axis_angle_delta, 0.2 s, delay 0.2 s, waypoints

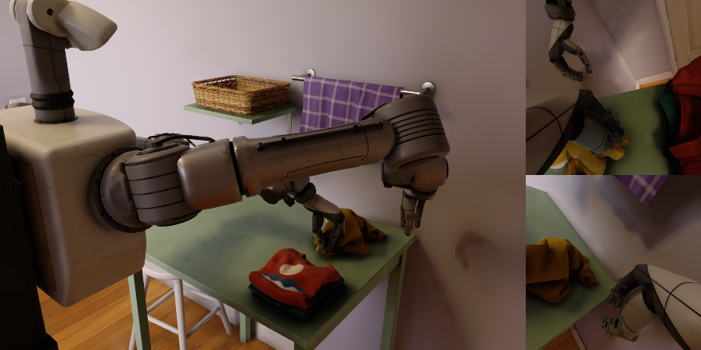R 776 -360 104, 0 1 -100, 90 43 0, 25, tips 15 30 134, 24 72 135, 7 72 135, -11 72 131. L 646 -193 43, 1 -1 -100, -56 83 -1, 0, tips 18 -46 134, 26 -56 136, 6 -58 136, -11 -51 132. Base. Camera -283 -734 662, 72 59 -36, 64 -77 0

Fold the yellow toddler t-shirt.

right position: 0.0 0.0 -0.1; rotation: -0.19 0.01 -0.98 0.2; gripper: 2.5; thumb: 0.0 0.0 0.0; index: 0.0 0.1 0.0; middle: 0.0 0.0 0.0; ring: 0.0 0.1 0.0
left position: -0.5 0.3 0.0; rotation: 0.18 0.82 0.55 0.3; thumb: 0.3 -2.7 -1.4; index: -0.6 2.0 -0.9; middle: 0.0 1.0 -0.5; ring: 0.0 0.0 0.0
base: 0.0 0.0 0.0
